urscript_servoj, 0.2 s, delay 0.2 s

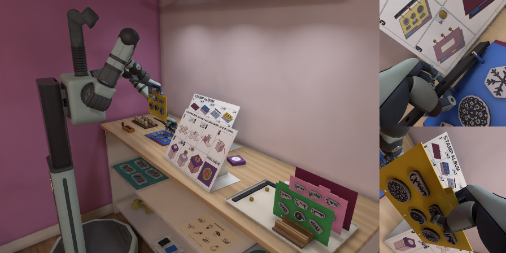R joints 152 12 64 129 68 -7 9, 419 -90 315, 5 -25 -97, 100 8 3, 3, tips 13 29 104, 18 44 106, 2 45 105, -10 45 103. L joints 104 2 32 80 29 15 -5, 602 79 30, 0 -2 -100, -100 -2 0, 5, tips 15 -26 90, 16 -49 90, 5 -38 52, -9 -37 47. Torso joints 777. Base. Camera -220 -1453 690, 50 80 -34, 85 -53 0
servoj([2.6606, 0.2126, 1.1084, 2.2474, 1.1902, -0.1276, 0.1604]) # right
rq_move(246) # right
set_thumb([0.013, 0.029, 0.104]) # right
set_index([0.018, 0.044, 0.106]) # right
set_middle([0.002, 0.045, 0.105]) # right
set_ring([-0.010, 0.045, 0.103]) # right
servoj([1.8068, 0.0295, 0.5519, 1.3979, 0.5030, 0.2667, -0.0956]) # left
rq_move(240) # left
set_thumb([0.015, -0.026, 0.090]) # left
set_index([0.016, -0.049, 0.090]) # left
set_middle([0.005, -0.038, 0.052]) # left
set_ring([-0.009, -0.037, 0.047]) # left
set_torso([0.777])
set_base([0.000, 0.000, 0.0000])

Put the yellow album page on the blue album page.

rq_move(255) # right
set_thumb([0.016, 0.061, 0.087]) # right
set_index([0.015, 0.021, 0.093]) # right
set_middle([0.003, 0.039, 0.102]) # right
set_ring([-0.010, 0.041, 0.102]) # right
servoj([1.8201, 0.0624, 0.4983, 1.4069, 0.3463, 0.2311, -0.2667]) # left
rq_move(242) # left
set_thumb([0.015, -0.027, 0.090]) # left
set_index([0.016, -0.050, 0.091]) # left
set_middle([0.005, -0.038, 0.053]) # left
set_ring([-0.009, -0.037, 0.048]) # left
set_base([0.000, 0.000, -0.0001])
